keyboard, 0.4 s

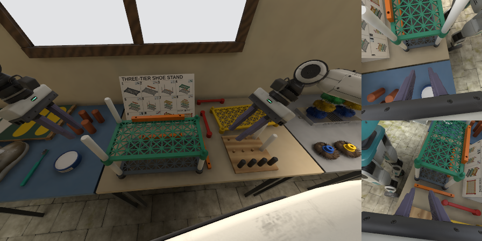R 213 371 282, -53 84 -14, -25 0 97, 40. L -411 366 286, 26 96 1, 6 0 -100, 38. Base. Head -15 47. Camera 585, 0 73 68, 100 0 0

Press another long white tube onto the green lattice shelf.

R> d94 f15 w17 i1 q2 l1
